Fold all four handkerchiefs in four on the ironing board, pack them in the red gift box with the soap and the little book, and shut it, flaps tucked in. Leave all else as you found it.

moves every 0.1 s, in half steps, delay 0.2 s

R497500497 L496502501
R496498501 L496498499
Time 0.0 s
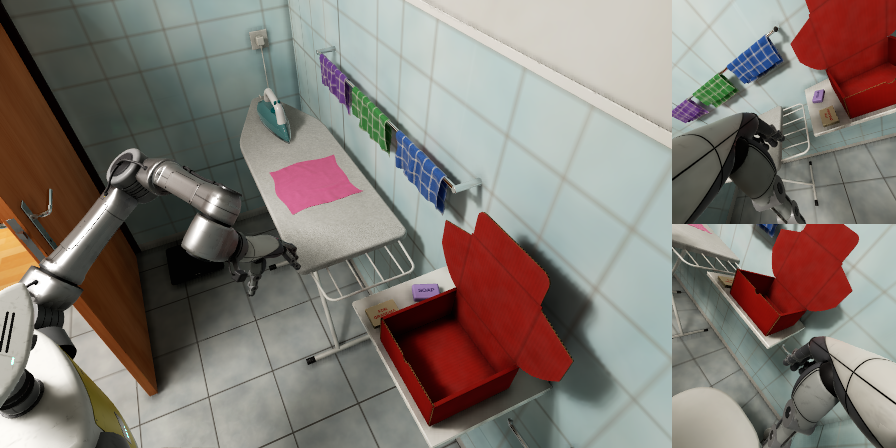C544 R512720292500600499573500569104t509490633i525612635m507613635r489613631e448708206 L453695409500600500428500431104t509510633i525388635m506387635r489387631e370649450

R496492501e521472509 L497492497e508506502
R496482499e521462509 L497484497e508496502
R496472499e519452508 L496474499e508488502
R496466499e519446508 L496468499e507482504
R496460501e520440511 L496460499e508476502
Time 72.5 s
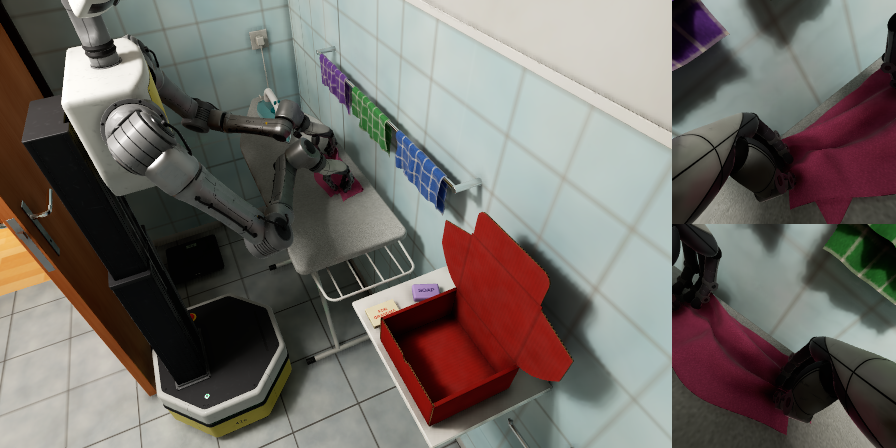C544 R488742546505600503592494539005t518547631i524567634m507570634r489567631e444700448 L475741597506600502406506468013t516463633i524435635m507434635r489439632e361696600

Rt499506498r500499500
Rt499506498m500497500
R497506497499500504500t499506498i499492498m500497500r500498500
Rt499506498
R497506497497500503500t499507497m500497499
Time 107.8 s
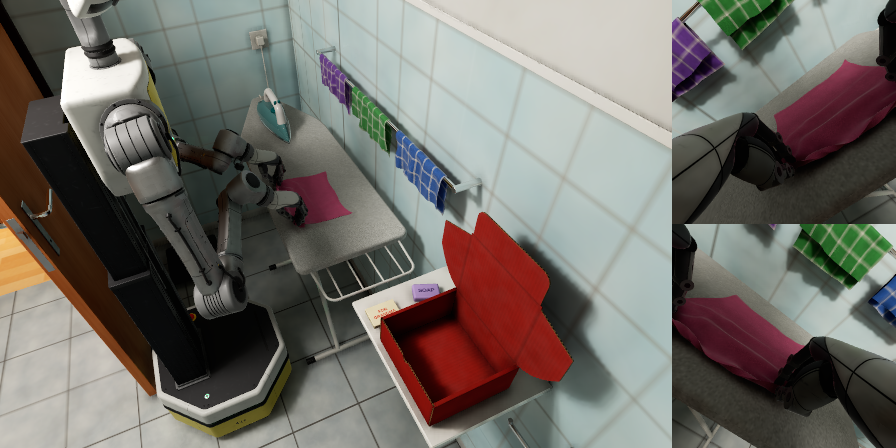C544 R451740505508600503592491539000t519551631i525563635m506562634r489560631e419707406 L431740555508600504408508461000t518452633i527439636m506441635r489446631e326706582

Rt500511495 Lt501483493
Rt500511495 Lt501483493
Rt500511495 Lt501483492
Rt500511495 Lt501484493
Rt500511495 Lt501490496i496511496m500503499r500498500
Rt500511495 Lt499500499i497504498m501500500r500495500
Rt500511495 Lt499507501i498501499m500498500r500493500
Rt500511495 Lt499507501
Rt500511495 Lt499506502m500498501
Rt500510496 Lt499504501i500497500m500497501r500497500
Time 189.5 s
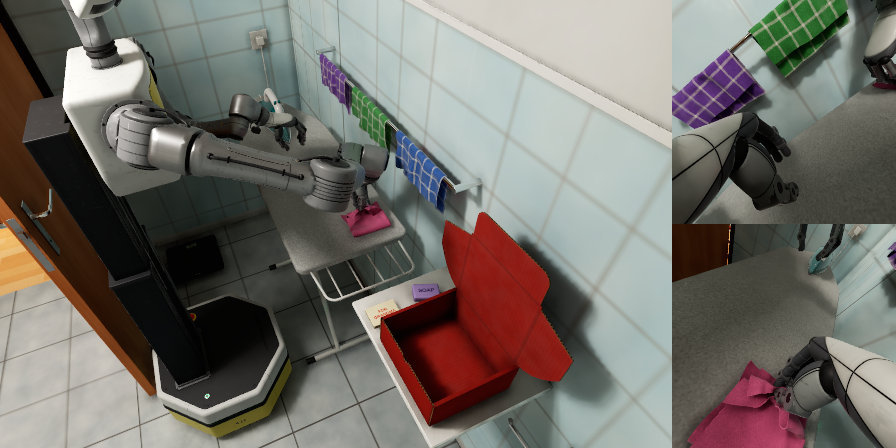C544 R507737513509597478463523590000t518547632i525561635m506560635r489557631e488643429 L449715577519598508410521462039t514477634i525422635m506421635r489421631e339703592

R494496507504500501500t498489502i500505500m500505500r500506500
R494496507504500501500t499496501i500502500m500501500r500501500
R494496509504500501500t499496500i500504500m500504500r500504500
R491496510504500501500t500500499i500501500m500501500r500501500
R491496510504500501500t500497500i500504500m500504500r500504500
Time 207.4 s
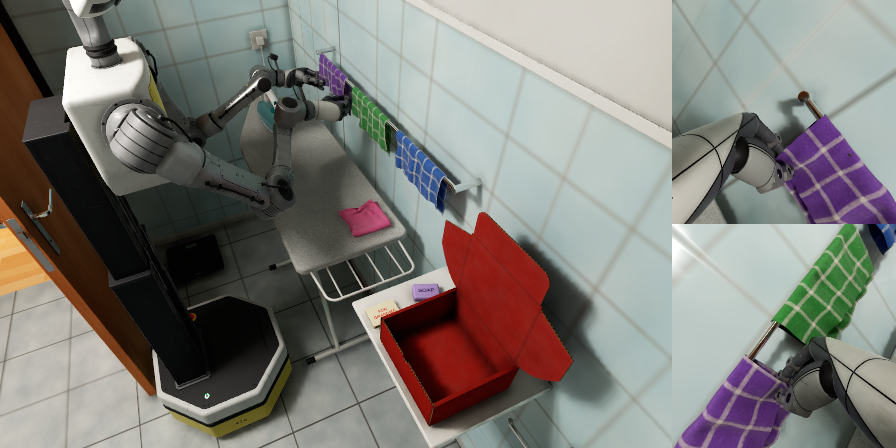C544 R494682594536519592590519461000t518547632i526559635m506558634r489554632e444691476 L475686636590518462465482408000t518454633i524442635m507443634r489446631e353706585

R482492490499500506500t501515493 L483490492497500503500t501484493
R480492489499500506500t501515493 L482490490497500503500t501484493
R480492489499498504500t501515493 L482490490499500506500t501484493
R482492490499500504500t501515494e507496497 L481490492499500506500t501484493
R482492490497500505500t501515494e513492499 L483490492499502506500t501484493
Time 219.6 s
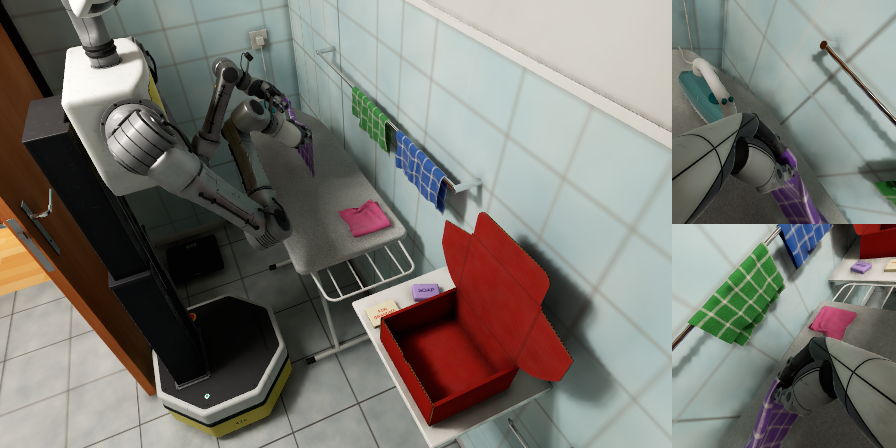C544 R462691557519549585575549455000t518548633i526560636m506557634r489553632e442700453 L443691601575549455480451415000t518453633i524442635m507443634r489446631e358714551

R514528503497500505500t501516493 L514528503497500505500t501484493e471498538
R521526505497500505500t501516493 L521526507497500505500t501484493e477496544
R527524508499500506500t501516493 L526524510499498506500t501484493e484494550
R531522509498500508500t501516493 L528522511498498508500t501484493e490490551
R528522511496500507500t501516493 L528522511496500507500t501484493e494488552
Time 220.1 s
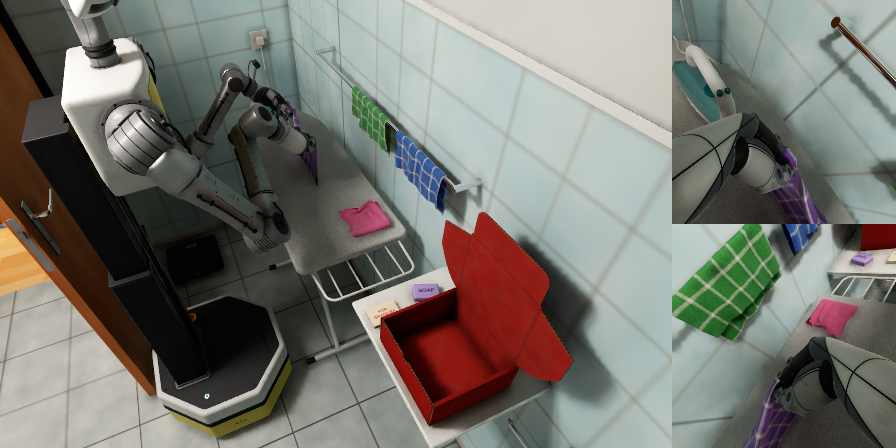C544 R466699559517551584572552454000t518548633i526560636m506557634r489553632e443700452 L447699603572551454483449416000t518453633i524442635m507443634r489446631e350714561

R529522509497500505500t501516493 L528522511497500505500t501484493e496488551
R527524508499500506500t501516493 L526522510499500506500t501484493e505492538
R527522508499500506500t501516493 L526522510499500506500t501484493e517494523
R527522508497502505500t501516493 L526522510499500506500t501484493
R527522508497500505500t501516493 L527522508499500506500t501484493
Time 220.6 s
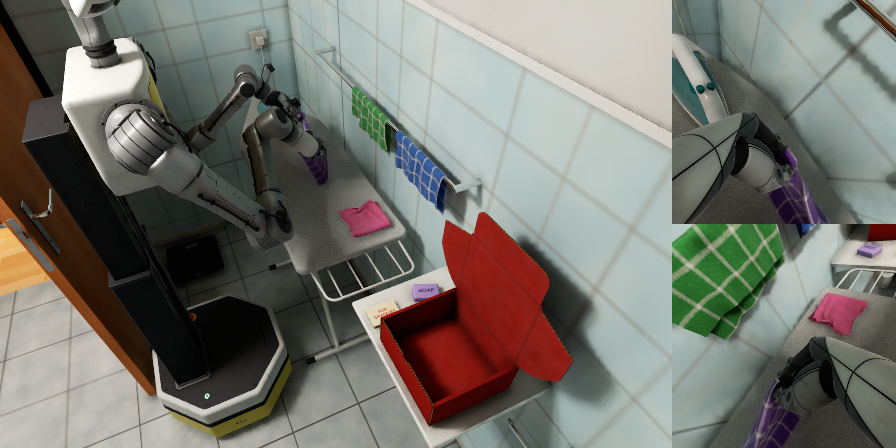C544 R473706562513554583569555453000t518548633i526560636m506557634r489553632e445699453 L455706606569555452486445417000t518453633i524442635m507443634r489446631e350711572

R527522508499500506500t501516493e513490505 L525522508499500506500t501484493
R527522506499500506500t501516493 L525520508499500506500t501484493
R525522506497500505500t501516493 L527520508499498506500t501484493
R525520508497500505500t501516493 L526522510497498505500t501484493
R525522508499500506500t501516493 L524522510497500505500t501484493
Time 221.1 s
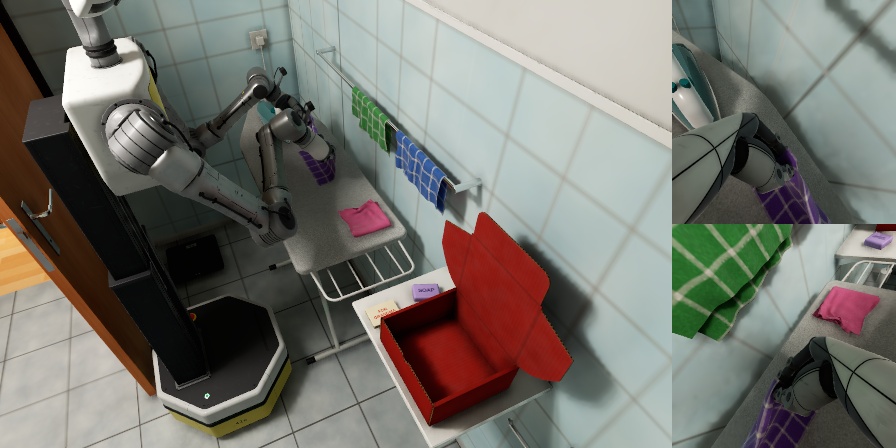C544 R481712565511557581566557451000t518548633i526560636m506557634r489553632e447697455 L462712609566557451489443419000t518453633i524442635m507443634r489446631e357710575

R525524508499500506500t501516493 L522524509499500506500t501484493
R523524507499500506500t501516493 L523524507499500506500t501484493
R521524507499500506500t501516493e511488513 L523524505499500506500t501484493
R519524505497500505500t501516493e512488511 L519522505499498506500t501484493
R518520504497500503500t501516493e510490511 L517520506499498504500t501484493
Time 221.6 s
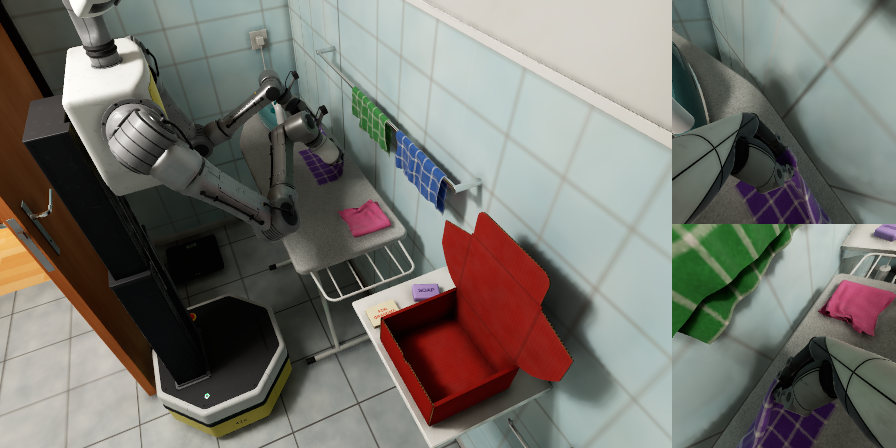C544 R487719568507559580563560450000t518548633i526560636m506557634r489553632e449695458 L469719612563559449492440420000t518453633i524442635m507443634r489446631e363708577

R514516503499502504500t501516493 L513516505499500504500t501484493
R510512502t501516493 L510512502t501484493
R506508499500500502500t501516493 L506508499500500502500t501484493
R503504497t501516493 L502504499t501484493
Rt501516493 L500500498t501484493
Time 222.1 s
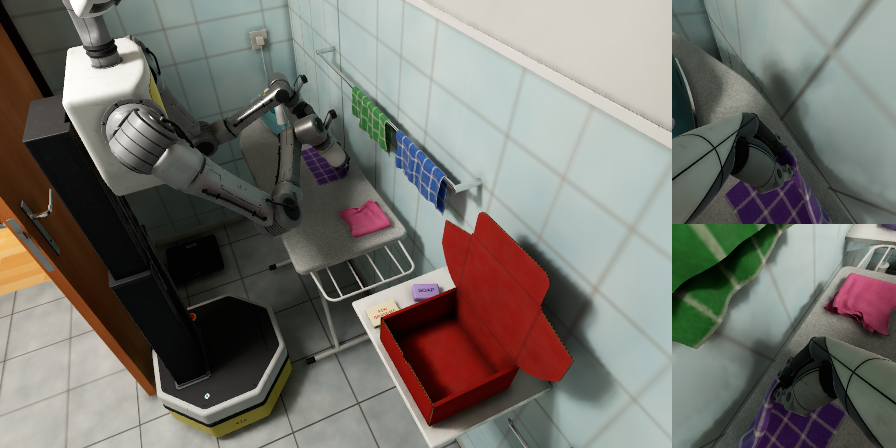C544 R491725570505561579560561449000t518548633i525560636m506557634r489553632e450693460 L473725614561561449494439421000t518453633i524442635m507443634r489446631e366707578

R500498498t501516493 Lt501484493
Rt501516493 Lt501484493
Rt501516493 Lt501484493
Rt501516493 Lt501484493
Rt501516493 Lt501484493
Rt501516493 Lt501484493
Rt501516493 Lt501484493
Rt501516493 Lt501484493
Rt501516493 Lt501484493
Rt501516493 Lt501484493
Rt501516493 Lt501484493
Rt501516493 Lt501484493
Rt501516493 Lt501484493
Rt501516493 Lt501484493
R497498495500500502500t501516493 L497498495500500502500t501484493
R495498495499500504500t501516493 L495498495499500506500t501484493
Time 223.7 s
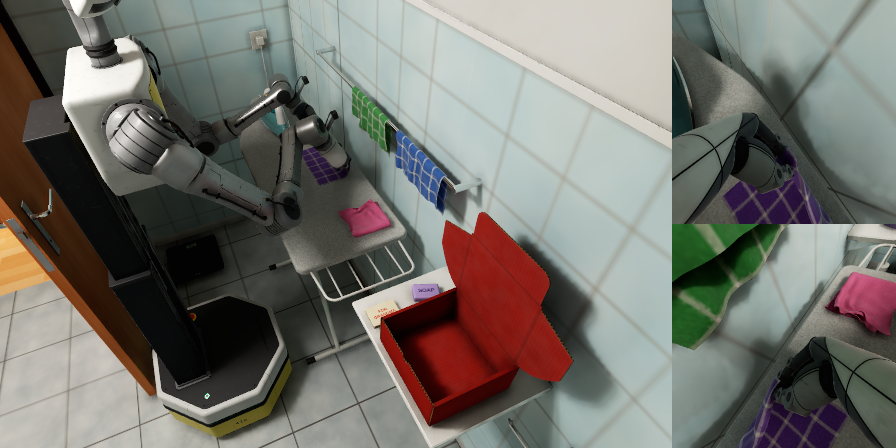C544 R492725570505561579560561449000t518548633i525560636m506557634r489553632e450693460 L473725614560561449495439421000t518453633i524442635m507443634r489446631e367707578

R490498491496500509500t501516493 L490496491498500510500t501484493
R485500486493500513500t501516493 L486498489495500513500t501484493
R481500485492500517500t501516493 L482500488494500517500t501484493
R479500485494500519500t501516493 L478500487491500521500t501484493
R479500485493500521500t501516493 L479500485491500521500t501484493
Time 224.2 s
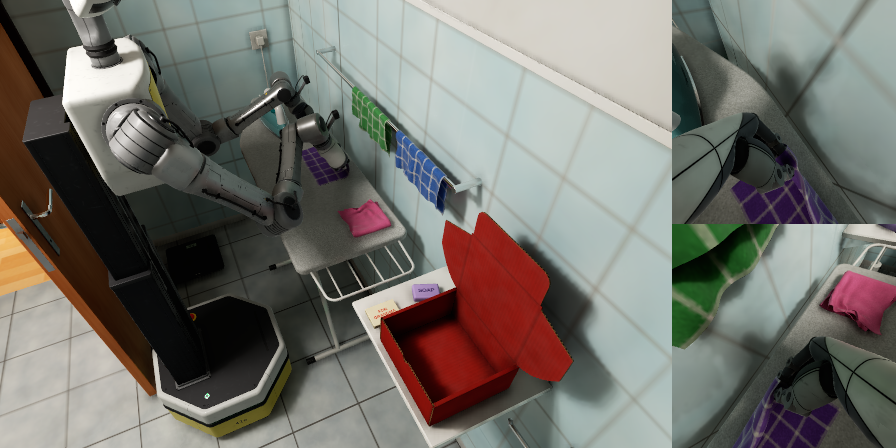C544 R488726567498565576553565446000t518548633i525560636m506557634r489553632e450693460 L470726612553565446502435424000t518453633i524442635m507443634r489446631e368706579

R479504485491498521500t501516493 L479502485491500521500t501484493
R478506487491498521500t501516493e508490510 L478506487493500521500t501484493
R478506489492500519500t501516493 L478506489494502519500t501484493
R478506489492500519500t501516493 L478506489492502519500t501484493
R478508489492500517500t501516493 L478508489492500517500t501484493
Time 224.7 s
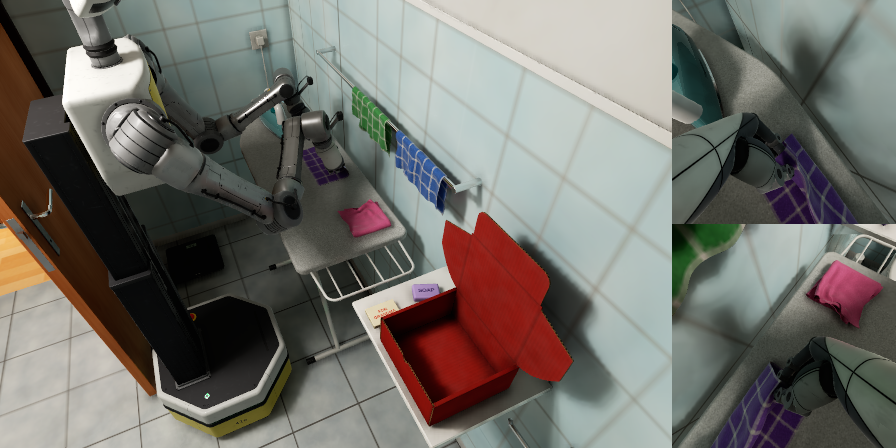C544 R483727564487569572542569441000t518548633i525560636m506557634r489553632e450692462 L464727609543569442513431428000t518453633i524442635m507443634r489446631e371705580

R478512489492500515500t501516493 L478510489494500517500t501484493
R478514489492500515500t501516493 L478514487494500517500t501484493
R478516489494500517500t501516493 L478516489494500515500t501484493
R478518489494500517500t501516493 L478518489494502515500t501484493e502496509
R480518489494498515500t501516493 L480518489494502515500t501484493
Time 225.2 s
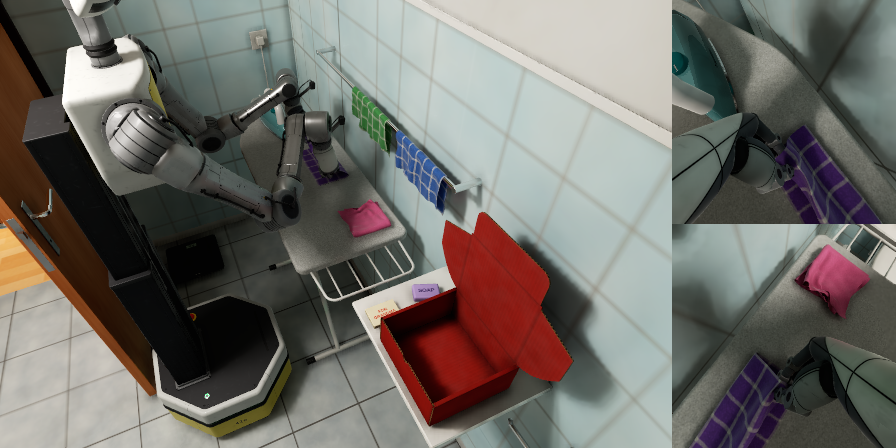C544 R477731562477571567532571437000t518548633i525560636m506557634r489553632e448693464 L458731607533571437524430433000t518453633i524442635m507443634r489446631e372704581

R482518490495498513500t501516493 L481516492494500515500t501484493
R486514491496500509500t501516493 L485512492495500511500t501484493
R489508493496500507500t501516493 L489508493496500507500t501484493
R495504495t501516493 L495504495t501484493
Rt501516493 Lt501484493
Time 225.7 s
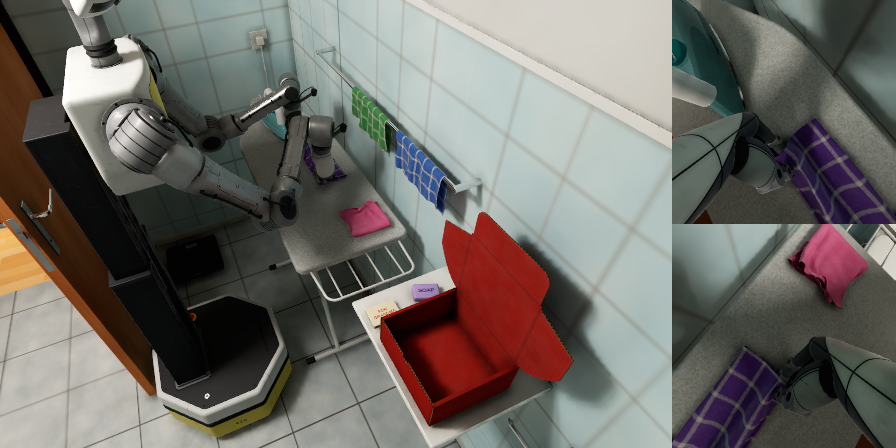C544 R473735560469570564524571434000t518548633i525560636m506557634r489553632e447694465 L454736605524571434531429436000t518453633i524442635m507443634r489446631e373704581

Rt501516493 L499498498t501484493
Rt501516493 Lt501484493
Rt501516493 Lt501484493
Rt501516493 Lt501484493
Rt501516493 Lt501484493
R499498498t501516493 Lt501484493
Rt501516493 Lt501484493
Rt501516493 Lt501484493
Rt501516493 Lt501484493
Rt501516493 Lt501484493
Rt501516493 Lt501484493
Rt501516493 Lt501484493
Rt501516493 Lt501484493
Rt501516493 Lt501484493
Rt501516493 Lt501484493
Rt501516493 Lt501484493
Rt501516493 Lt501484493
Rt501516493 Lt501484493
Rt501516493 Lt501484493
Rt501516493 Lt501484493
Rt501516493 Lt501484493
Rt501516493 Lt501484493
Rt501516493 Lt501484493
Rt501516493 Lt501484493
Rt501516493 Lt501484493
Rt501516493 Lt501484493
Rt501516493 Lt501484493
Rt501516493 Lt501484493
Rt501516493 Lt501484493
Rt501516493 Lt501484493
Rt501516493 Lt501484493
Rt501516493 Lt501484493
Rt501516493 Lt501484493
Rt501516493 Lt501484493
Rt501516493 Lt501484493
Rt501516493 Lt501484493
Rt501516493 Lt501484493
Rt501516493 Lt501484493
Rt501516493 Lt501484493
Rt501516493 Lt501484493
R502496499t501516493 L502494499t501484493
R506492501500500498500t501516493 L506490499500500498500t501484493
R512486503501500496500t501516493 L512486503503500497500t501484493
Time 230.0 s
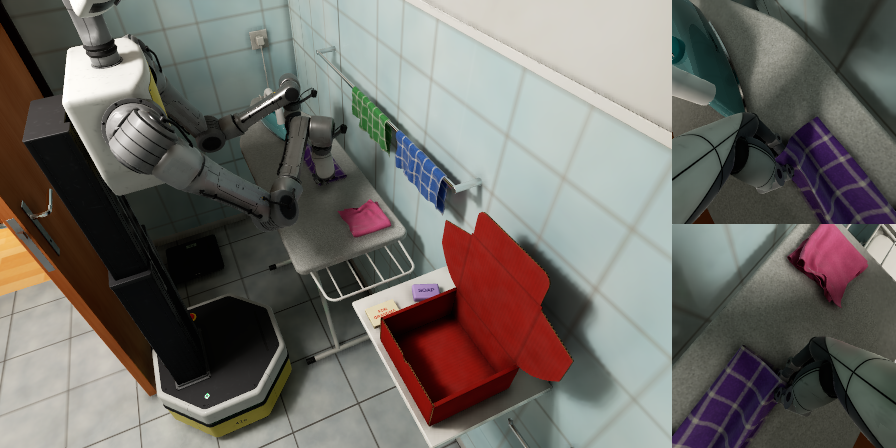C544 R473736560469571563524571433000t518548633i525560636m506557634r489553632e447694465 L454736605524571433531429436000t518453633i524442635m507443634r489446631e373704581

R517480506503500495500t501516493 L517482506503500495500t501484493
R521478507503500495500t501516493 L521480507503500495500t501484493
R521480507503500495500t501516493 L521480507503500495500t501484493
R519484505502500492500t501516493 L519482506504500493500t501484493
R516486504502500492500t501516493e514490501 L515486506502500492500t501484493
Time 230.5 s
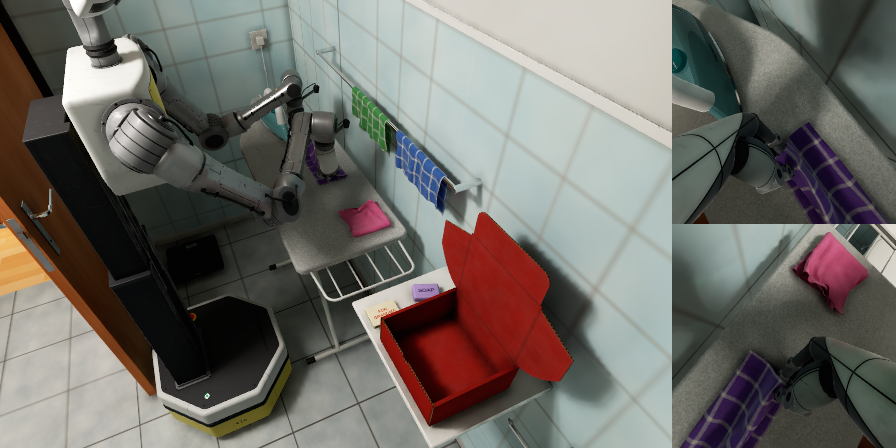C544 R478731562472571565528571435000t518548633i525560636m506557634r489553632e449691466 L459731607527571435528430434000t518453633i524442635m507443634r489446631e376702583

R512490503504500493500t501516493e513492499 L510490502502500492500t501484493
R508492502504502493500t501516493 L506492501504500493500t501484493
Rt501516493 L502494499503500495500t501484493
R499498498t501516493 L500498498t501484493
R497504497t501516493 L499502498500500500500t501484493
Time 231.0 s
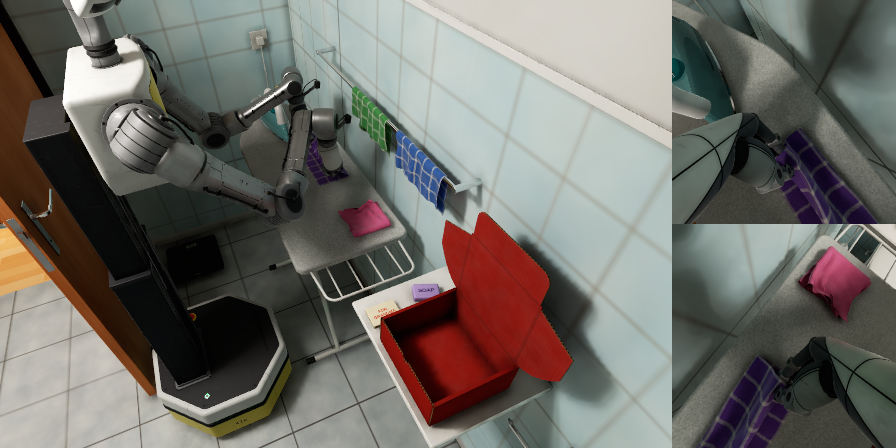C544 R481730563476571566531570436000t518548633i525560636m506557634r489553632e451690466 L462730608531571437524430433000t518453633i524442635m507443634r489446631e376702583

R495510495500500502500t501516493 L495508495499500504500t501484493
R491514494499500504500t501516493 L491514494t501484493
R489516493499500506500t501516493 L489518493499500504500t501484493
R487520493t501516493 L485520492497500505500t501484493
R486522491499500504500t501516493 L483520492t501484493
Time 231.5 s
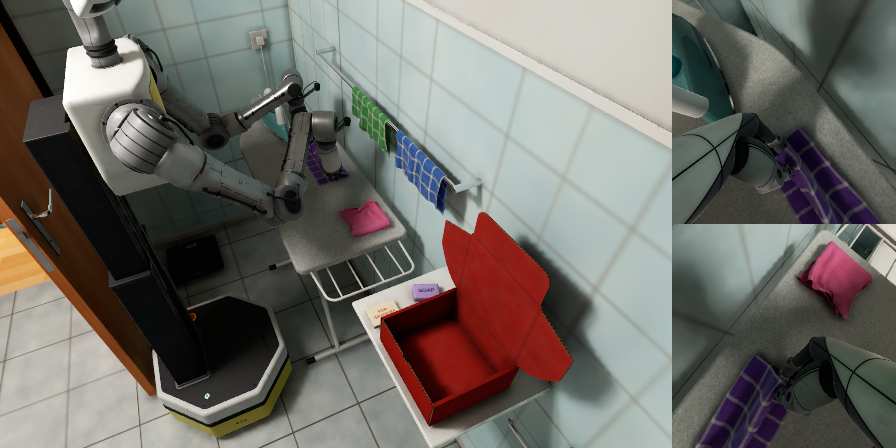C544 R479733563474571566529571435000t518548633i525560636m506557634r489553632e450691466 L461733608530571436525430434000t518453633i524442635m507443634r489446631e375703583

R486518491t501516493 L487516493499500504500t501484493
R489510493500500502500t501516493 L491510494t501484493
R495504497t501516493 L495504495t501484493
Rt501516493 Lt501484493
Rt501516493 Lt501484493
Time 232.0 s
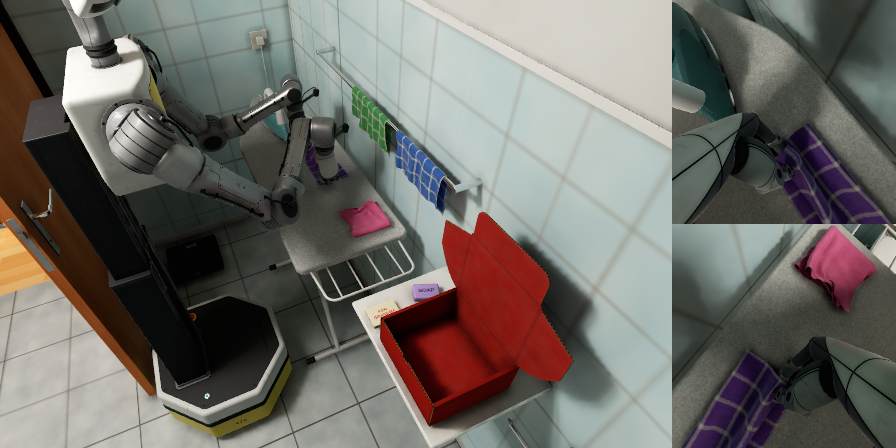C544 R477737562473571565528571435000t518548633i525560636m506557634r489553632e448693465 L458737606528571435527430435000t518453633i524442635m507443634r489446631e374704582

Rt501516493 L499498498t501484493
Rt501516493 Lt501484493
R499498496t501516493 Lt501484493
Rt501516493 Lt501484493
Rt501516493 Lt501484493
Rt501516493 Lt501484493
Rt501516493 Lt501484493
Rt501516493 Lt501484493
Rt501516493 Lt501484493
Rt501516493 Lt501484493
Rt501516493 Lt501484493
Rt501516493 Lt501484493
Rt501516493 Lt501484493
Rt501516493 L497498495t501484493
R497498497500500502500t501516493 L495498495t501484493
R495498495t501516493 L493498494500500502500t501484493
R493496494500500502500t501516493 L491498496t501484493
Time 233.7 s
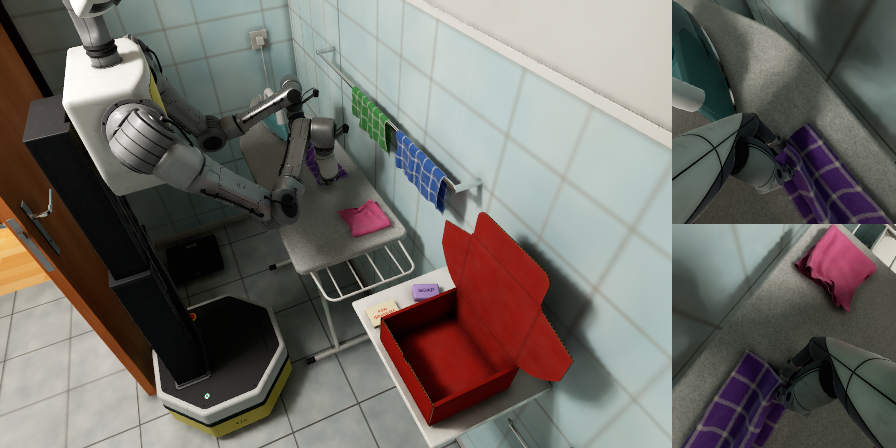C544 R477737562472571565527571435000t518548633i525560636m506557634r489553632e448693465 L457737606528571435527430434000t518453633i524442635m507443634r489446631e373704581

R491498494498500501500t501516493 L489496493498500501500t501484493
R491498494497500503500t501516493 L487496493497500503500t501484493
R493498494499498504500t501516493 L489498493t501484493
R496496493t501514494i497488495m500496498 L493498496499500504500t501486495i498511496
R497496493500500502500t500506498i498493498m500499500r500503500 Lt500494498i499506498m500500499r500497500
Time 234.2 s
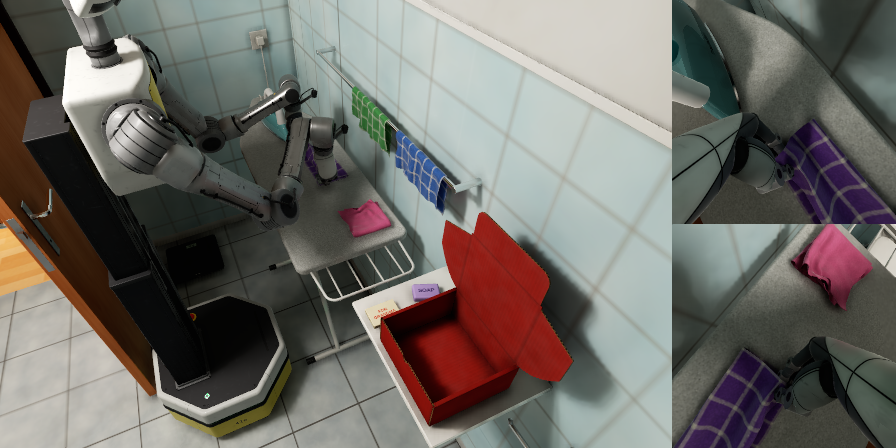C544 R475737561470571564526570434000t518548633i525560636m506557634r489553632e447693465 L455737605526571434529429436000t518453633i524442635m507443634r489446631e372704581

Rt499495501i499500499m500504501r500508500 L499496498t499504501i500499500m500496501r500492500
Rt498491502i500502500m500505501r500508500 L499496498t499508501i500496500m500495501r500491500
R499496498t498491502i500503500m501505501r500506500 Lt498509502m500495502r500494500
L499496498t499506501m500497500
Rt500497500i500502500m500502500r500503500 L499496498t499503500i500497500m500497500r500498500
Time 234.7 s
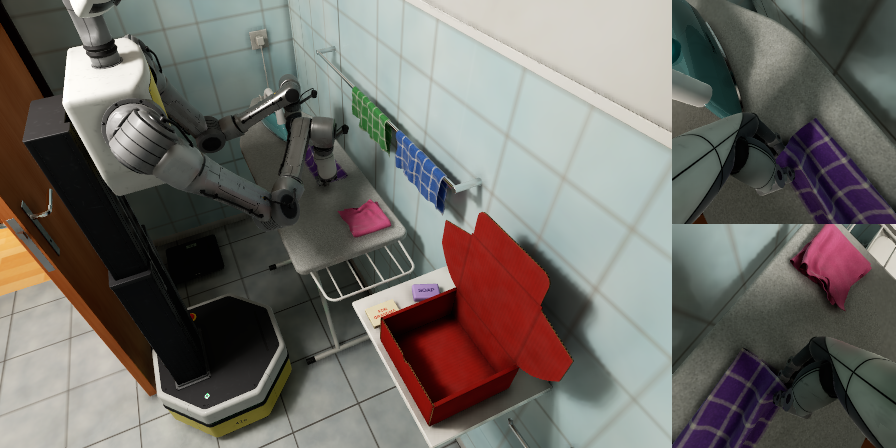C544 R475737560470571564525570434006t517540635i525562636m506562635r489561632e447693465 L454737605525571434530429436006t517460634i524438635m507438635r489438631e373704581

Ri500502500r500503500 L499496498i500498500r500498500
R501496496 L498494500t500502500i500498500m500498500r500497500
R501494496t500498500i500503500m500503500r500503500 L498494500t500502500i500498500m500498500
R499494496 L498494500t499503500i500497500m500497500r500497500
R499494496t499497500i500503500m500504500r500503500 L498494500i500497500m500497500r500497500
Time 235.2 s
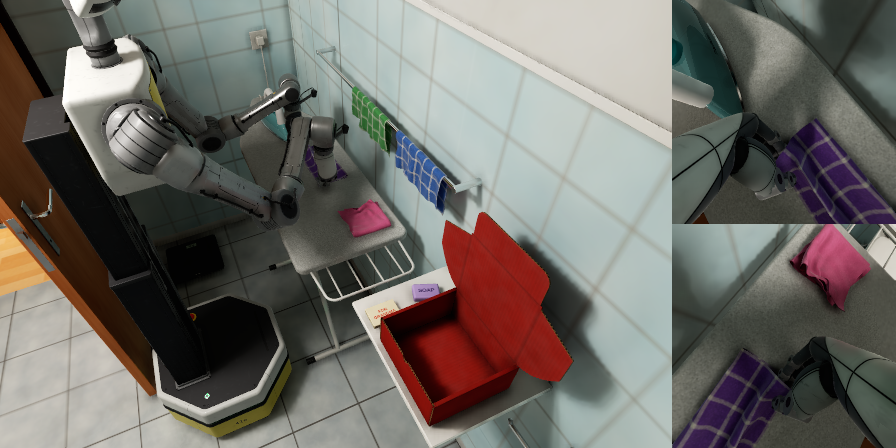C544 R475736560470571564525570434013t516536635i525565636m506565635r489566631e448693465 L454736605525571434530429436014t516464634i525434635m507434635r489434631e373704581

R499494494m500502500 L498494501t500503500i500497500
R502494492t500497500i500503500m500502500r500503500 L495494503m500498500r500498500
R503494486i500502500r500502500e513496489 L494492509t500503500i500498500m500498500r500498500
R505492479t500498500i500502500m500502500r500502500e519494480 L490492516m500498500r500498500
R506492473t500498500m500502500e520492474 L487490520t500502500i500498500m500498500r500498500
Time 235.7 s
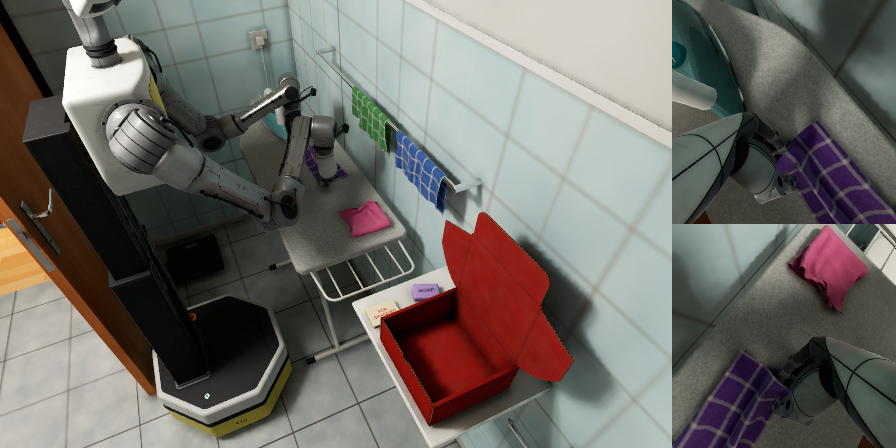C544 R476735558470571564525570434020t516532635i525569636m506569635r489570632e449693463 L453735607525571434530429436022t515469634i525431635m507430635r489430631e373704582

R509490471t500498500i500502500m500502500r500502500e521492472 L487490522
R506488473500500498500t500498500m500502500e517494473 L488488518501500496500t500501500i500498500m500499500r500499500
R504486476503500495500e510500474 L489486512504500493500m500499500r500499500
R501482480505500489500i500501500r500501500 L490482508505500489500t500501500r500499500
R500478482508498485500 L488478506506500485500e476504505
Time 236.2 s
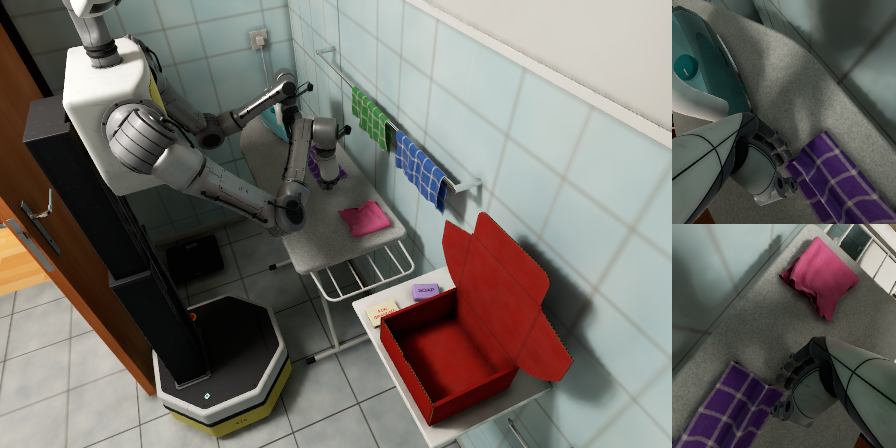C544 R478732552472571565527570435026t515530635i525571636m506572636r489572632e453693455 L451732613528571435527429435026t515470634i525428635m507428635r489428631e370703585

R500474482508500485500t500499500m500501500 L489474504506500485500t500501500m500499500
R500472484506500485500 L491472502508500485500
R499474487505500487500 L492472500505498487500
R498478491504500491500 L494476499505500489500
R497484493504500493500 L497482497504500493500
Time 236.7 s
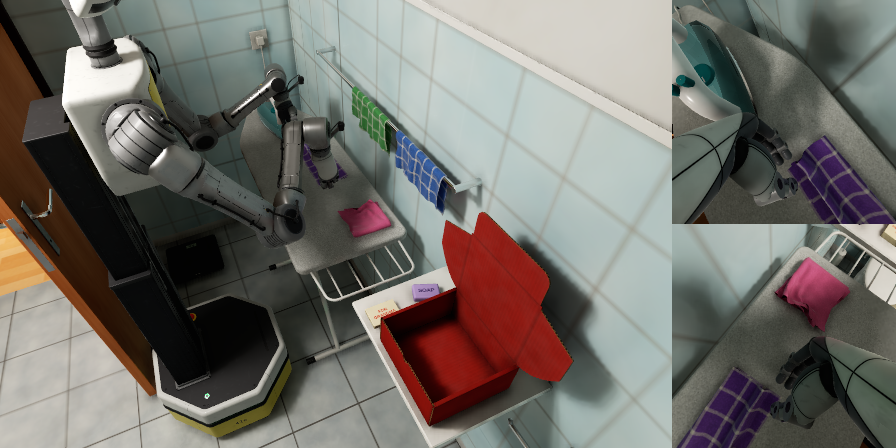C544 R478726549481570568536570438027t515529635i525572636m506573636r489573632e452694449 L449726614536570439519430431027t515471634i525428635m507427635r489427631e364705584

R499488496 L499488498
L499492498500500498500
R499496498500500498500
hold
hold
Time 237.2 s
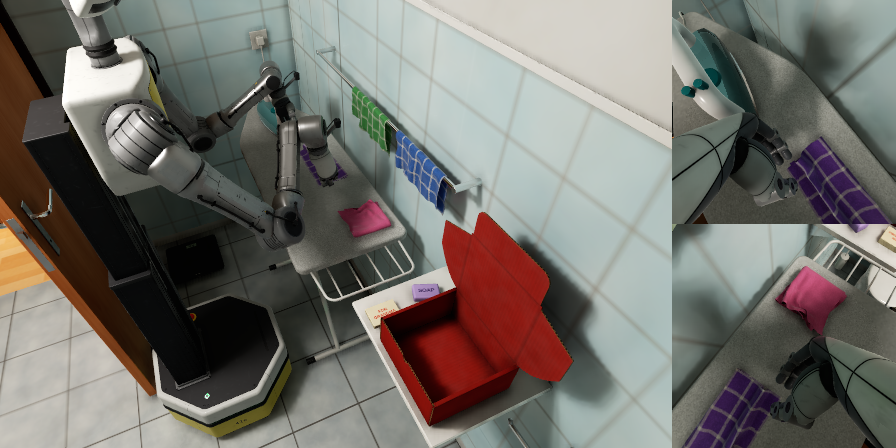C544 R478724548484570569539569439027t515529635i525572636m506573636r489573632e452694448 L449724614539570440517431430027t515471634i525428635m507427635r489427631e363706584

hold
R500498498500498500500 L499498496500502498500
R500498500500496498500 L499498496502504499500r500499500
R498498500497494495500 L499498496506506499500
R498498501496490493500 L501496494509510498500
R497496503494486490500 L502496492511514496500
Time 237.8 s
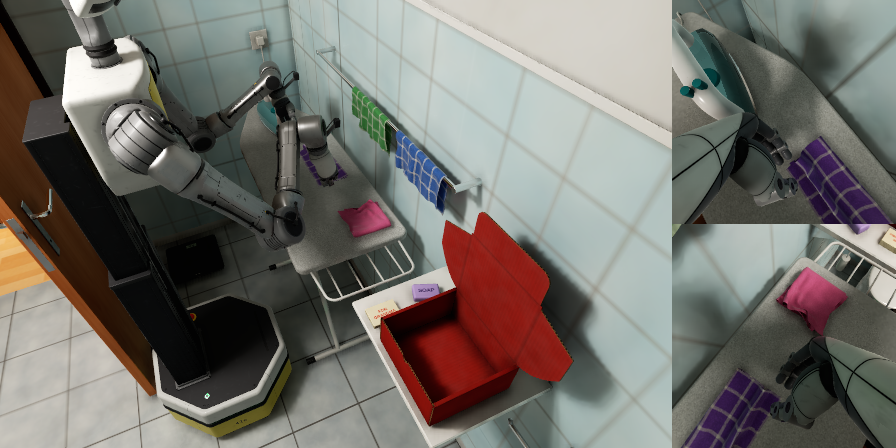C544 R478724548483570569541569440027t515529635i525572636m506573636r489573632e453694448 L449724614538570440515431429027t515471634i525428635m507427635r489427631e362706584

R495498505493484488500 L502498492513516497500
R496498507491480484500 L502498490517520496500
R496498509490476481500 L505498489520524494500
R496498509490474481500 L505498489522526495500
R494498509490474481500i500501500r500501500e526476512 L505498489522526495500t500501500i500499500
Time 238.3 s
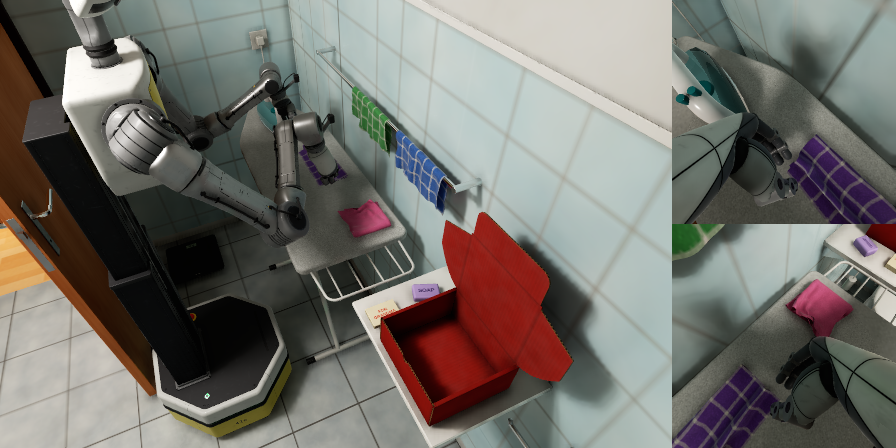C544 R477724550482577561557559443027t515529635i525572636m506573636r489573632e456691450 L449724612531577444502441419027t515471634i525428635m507427635r489426631e358705586

R494500509488474481500 L503498488522526493500
R496500509488472481500 L503500488522528493500
R496500509488472481500 L502500490522526493500
R494500509490472481500 L505500489522526493500
R494500509490472481500 L505500489522528495500
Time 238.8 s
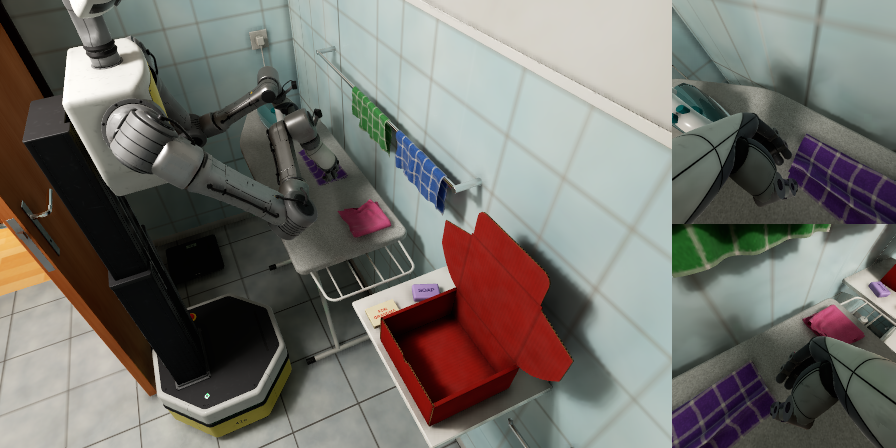C544 R476725553483587546581539456028t515529635i525573636m506573636r489574632e462685453 L450725611522587455476461411029t515472634i525427635m507427635r489426631e353705589

R494502507488474481500 L503502488522528495500e479490520
R496502509489474479500 L503502488522526493500
R494502509490472479500t500499500 L502502490522526493500m500499500
R494502507490472481500e518478510 L504502491522528493500
R497504505488474481500e518476512 L503504488522528495500
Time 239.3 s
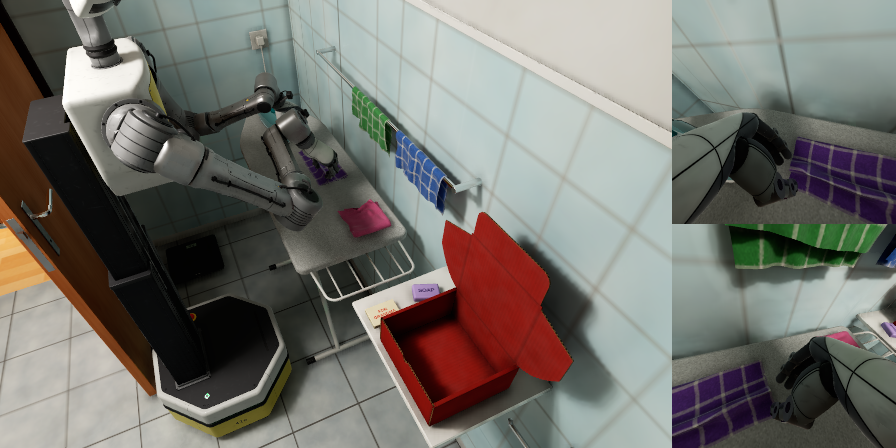C544 R475726555490594533595519476028t515529635i525573636m506573636r489574632e465681457 L452726609517594470452481414029t515472634i525427635m507427635r489426631e346703593

R497504505488474481500 L503504488522526495500
R494504507490472481500 L502504490522526493500
R495504505490472481500 L502504492522526493500
R497504505489474479500 L502506492522528493500
R497506505488474481500 L502506490522528495500
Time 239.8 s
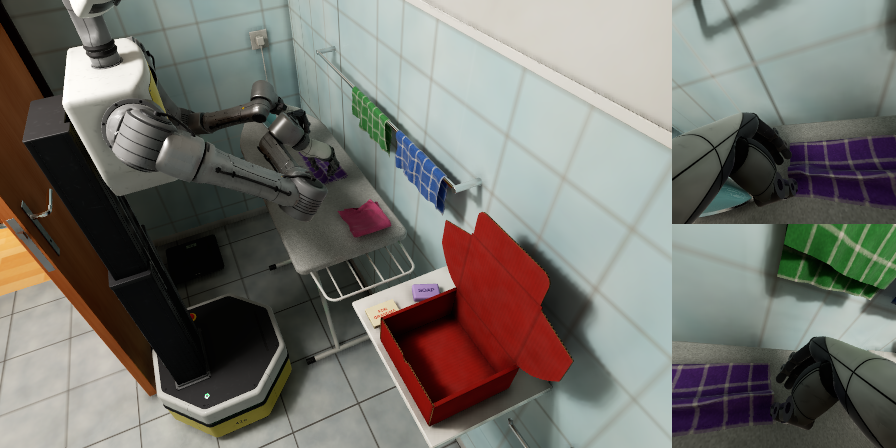C544 R475728557499597523600502497028t515528635i525573636m506573636r489574632e469676459 L453728608516597484433499426029t515472634i525427635m507426635r489426631e341701596

R495508505490472481500m500501500e512480511 L502506490522526495500r500499500
R495506503490472481500e512478509 L504506493522526493500
R498506501488474481500 L504508493522528493500
R497506503488474481500 L502506492522528493500
R495508503490474481500 L502508492520526494500
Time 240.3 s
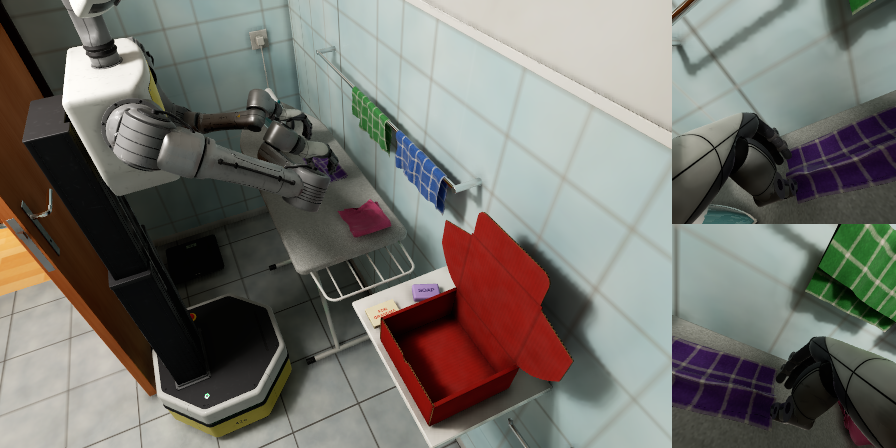C544 R475730558513598513596484522029t515528634i525573636m506574636r489574632e471671462 L454730607519598500417516446029t515472634i525427635m507426635r488426631e335698599

R497508503494482488500 L503508495513516497500
R501510502497492495500 L505510497507508497500
R505512503 L509510498
R507514504 L509512498
R507514504e499500506 L510514500
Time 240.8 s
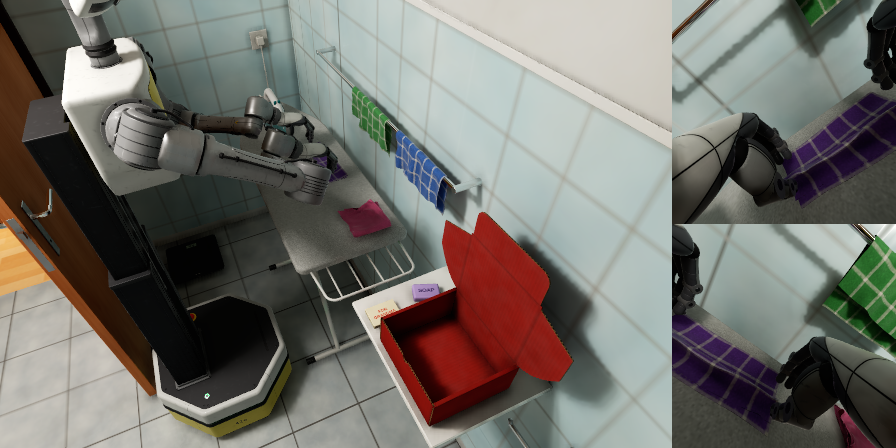C544 R475733560522597509589476538029t515528634i525573636m506574636r489574632e471670464 L456733606523597510411525463029t515472634i525427635m507426635r488425631e334697600

R510514502e499498506 L510514500
R510512502e499500506 L510514500
R508512502 L508512500
R506510501 L506510499
R504506501 L504504499
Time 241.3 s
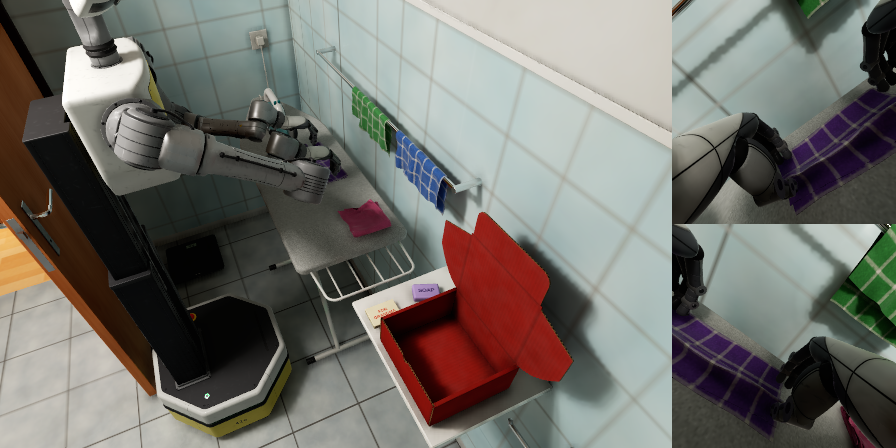C544 R478737561522597509589476538029t515528634i525573636m506574636r489574632e471670465 L458737607523597509411524462029t515472634i525427635m507426635r488425631e336699599

R502502499 L502502499
R500500498 L502500499
R500500498 L500500498
hold
hold
